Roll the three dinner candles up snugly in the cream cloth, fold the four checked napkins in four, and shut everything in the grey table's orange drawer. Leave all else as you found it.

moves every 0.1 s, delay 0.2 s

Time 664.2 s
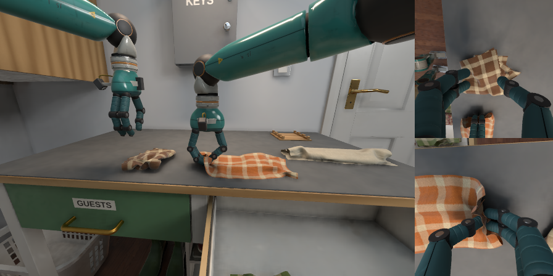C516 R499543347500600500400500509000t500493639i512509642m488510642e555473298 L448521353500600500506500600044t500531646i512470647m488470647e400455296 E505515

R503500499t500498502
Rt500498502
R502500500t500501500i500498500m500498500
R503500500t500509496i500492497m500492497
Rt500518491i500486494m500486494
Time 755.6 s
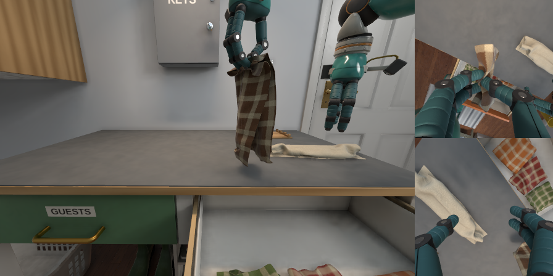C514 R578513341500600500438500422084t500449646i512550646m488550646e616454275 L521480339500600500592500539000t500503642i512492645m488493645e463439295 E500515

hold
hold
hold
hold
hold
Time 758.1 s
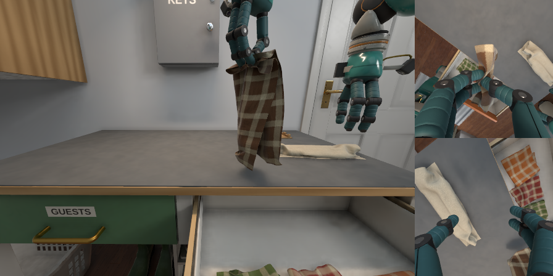C514 R585512339500600500458500409084t500449646i512550646m488550646e618453272 L521480333500600500581500559000t500503642i512492645m488493645e459437296 E500515

R512499497500488499500 L500499481499484500500
R511499497500489500500 L499499480500484500500
R509499497500491500500 L499499480500484500500
R507499498500493500500 L499499480499484500500
R506499499500494500500 L499500480499485500500
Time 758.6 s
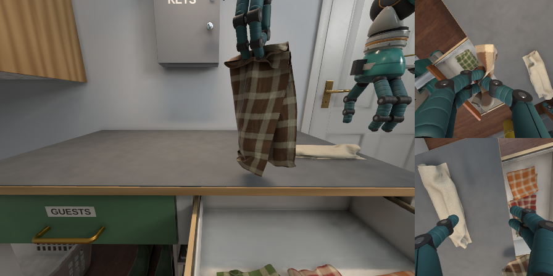C514 R592512337500600500480500402084t500449646i512550646m488550646e622453267 L521479323500600500560500580000t500503642i512492645m488493645e453434296 E500515

L500502478500486500500
R501500500 L500504476500485500500i500516492
L499507474499484500500
L499510473498484500500
L499514473498485500500
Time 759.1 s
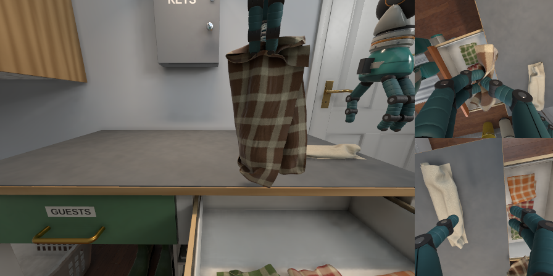C514 R594511336500600500487500401084t500449646i512550646m488550646e622453266 L520480311500600500534500594000t500503642i512492645m488493645e448431295 E500515

L500516472498485500500
L499517473498487500500
L499518475498489500500
L499518478498492500500
L500518481498495500500e500502501
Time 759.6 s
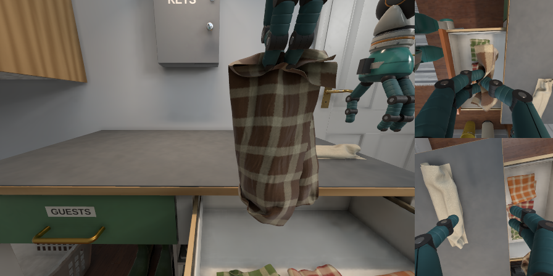C514 R594511336500600500487500401084t500449646i512550646m488550646e622453266 L519488296500600497508503600000t500503642i512492645m488493644e445431296 E500515

L500520484497497500500e502505502
L500522487497499500500
L500524489497500500500
R500499500 L501525489498500500500
L500528490497500500500
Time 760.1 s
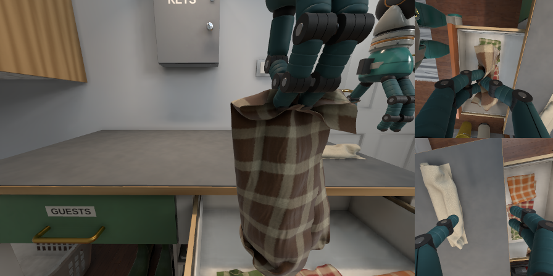C514 R594511337500600500487500401084t500449646i512550646m488550646e622453266 L519499287500600493501507600000t500503642i512492645m488493644e445433297 E500515

L500528491497500500500
L500526492497500500500
L500523493498500500500
L500519494498500499500
L500515495
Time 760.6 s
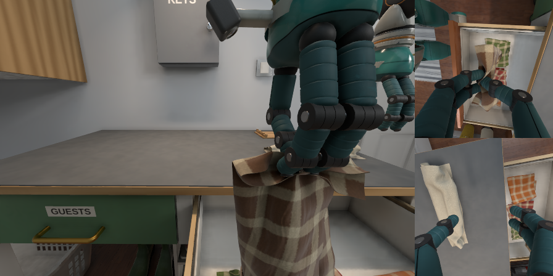C514 R594511336500600500487500401084t500449646i512550646m488550646e622453266 L519514281499599487501513599000t500503642i512492645m488493644e447441300 E500515

L500508497
hold
hold
hold
hold
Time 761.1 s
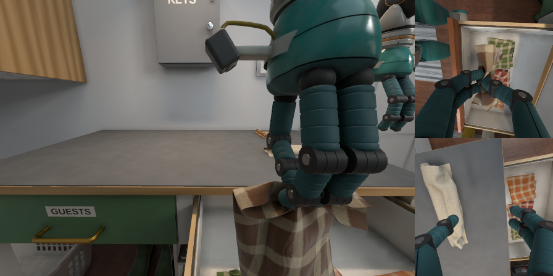C514 R594511336500600500487500401084t500449646i512550646m488550646e622453266 L519519279500599486501514599000t500503642i512492645m488493644e447445301 E500515

E496506
E482527
E462558
E444584
E438593
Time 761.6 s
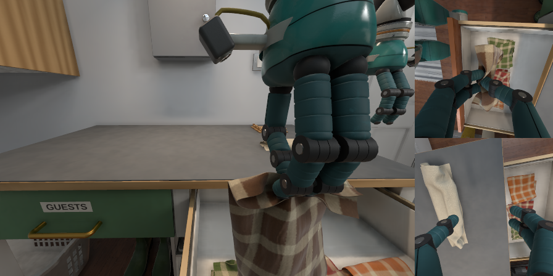C516 R591511338500600500489500401084t500449646i512550646m488550646e622452269 L518518280500599486499514599000t500503642i512492645m488493644e445444300 E499517

E448578
E468549
hold
hold
hold
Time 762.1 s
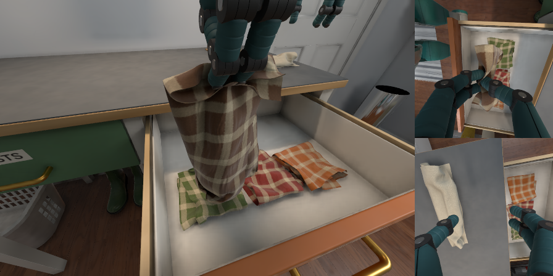C540 R558502363500600500517500402084t500449646i512550646m488550646e607444304 L504510286504599487472514595000t500503642i512492645m488493644e429436285 E483540

hold
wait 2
L498502497499500500500
L496504493
L495506491499500500500
L495506490
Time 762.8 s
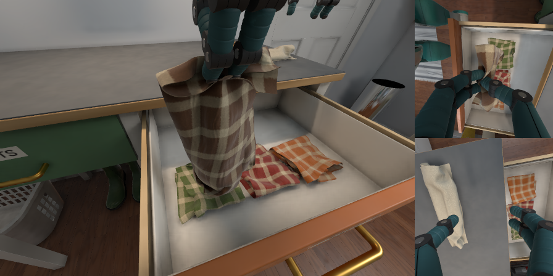C542 R556502364500600500519500402084t500449646i512550646m488550646e606443306 L503510285504599486470515594000t500503642i512492645m488493644e428436284 E482542

L496507491499500500500
L496508494
L496508499500500500500
L496509503502500500500
L497510505503500501500
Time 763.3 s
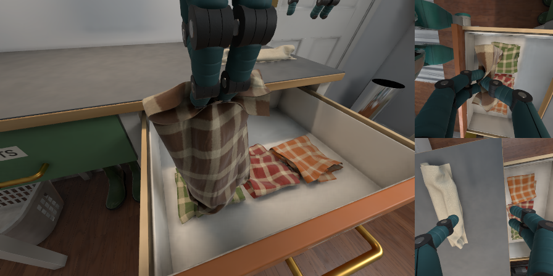C542 R556502364500600500519500402084t500449646i512550646m488550646e606443306 L500514281504599485470516594000t500503642i512492645m488493644e426437283 E482542

L497511508504500502500
L496511513506500502500
L494512517507500502500
L493513522508500502500
L493514524508500503500e504500501
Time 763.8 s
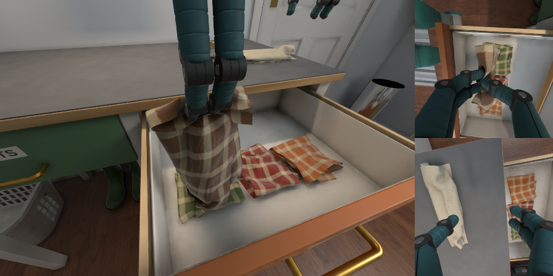C542 R556502364500600500519500402084t500449646i512550646m488550646e606443306 L498519286502600493470507595000t500503642i512492645m488493644e426439284 E482542

L494514524508500503500e504499501
L495515524508500502500
L495517522508500502500
L495518521508500503500
L495518520507500503500t500484491
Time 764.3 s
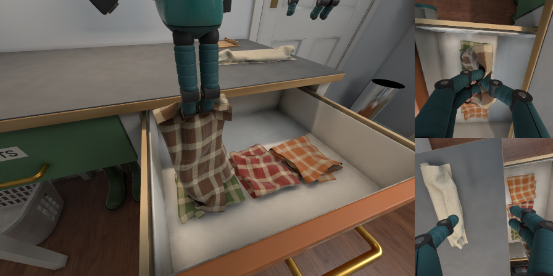C542 R556502364500600500519500402084t500449646i512550646m488550646e606443306 L495528299498600507470492595000t500503642i512492645m488493645e427440284 E482542

L496519519507500502500
L496519517506500501500
L497521515505500501500
L498521512504500501500
L498521510504500501500
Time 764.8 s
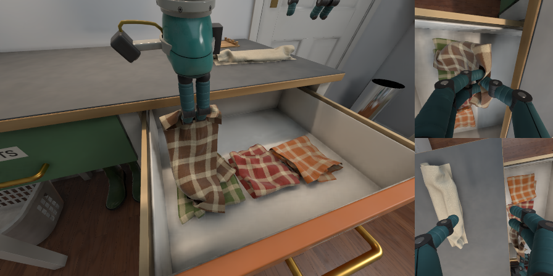C542 R556502364500600500519500402084t500449646i512550646m488550646e606443306 L492538310494598519471480593000t500503642i512492645m488493645e430446286 E482542

L499518507503500501500
L499515506
L500509503m500515493
L500503501501500500500
hold
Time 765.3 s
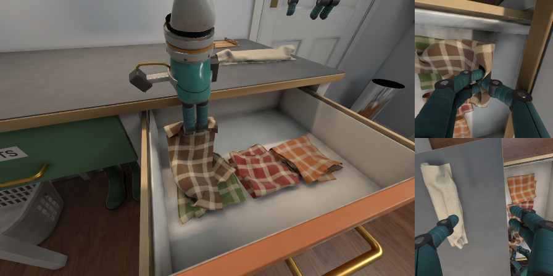C542 R556502364500600500519500402084t500449646i512550646m488550646e606443306 L492548314492597524471475592000t500503642i512492645m488493645e433453287 E482542

hold
L500498499
L501492496499500500500e499491499
L502484492497500499500e498486499
L503478489496499499500t500483490
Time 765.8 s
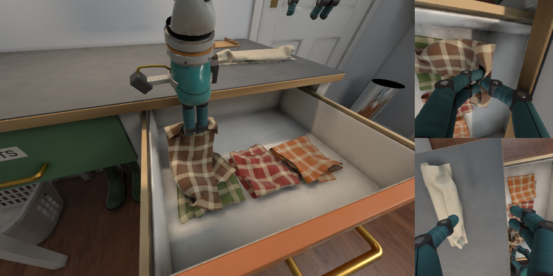C542 R556502364500600500519500402084t500449646i512550646m488550646e606443306 L492548314492597525471474592000t500503642i512492645m488493645e433453287 E482542

L503476487496500499500
L504472489496500499500
L504472488495500498500
L503470488495500498500
L503468489494500498500
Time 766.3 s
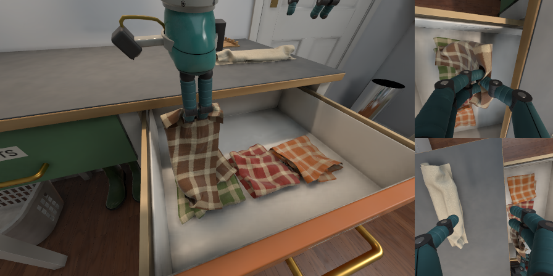C542 R556502364500600500519500402084t500449646i512550646m488550646e606443306 L493535308494598518470481594000t500503642i512492645m488493645e431445286 E482542

L503466489493500498500
L504465490493500498500
L503465493494500498500
L502466495495500499500e496482494
L500467498497501499500e498482494
